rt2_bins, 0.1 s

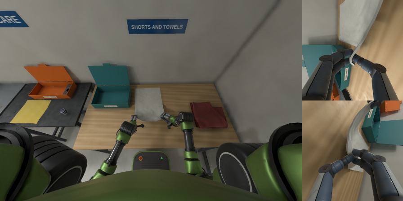R 425 -98 146, 47 68 -57, 43 39 82, 0, tips 0 -5 141, 12 7 144, -12 5 144. L 419 131 145, 82 -3 -58, -58 -4 -82, 0, tips 0 4 141, 12 -7 144, -12 -5 143. Base. Head 0 58. Camera 100 0 938, 53 0 -85, 0 -100 0

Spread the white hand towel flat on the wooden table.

0 120 128 119 122 126 137 255 128 128 128 128 128 128 128 128 128 120 128 119 130 133 128 255 128 128 128 128 128 128 128 128 128 128 128 128 128 128
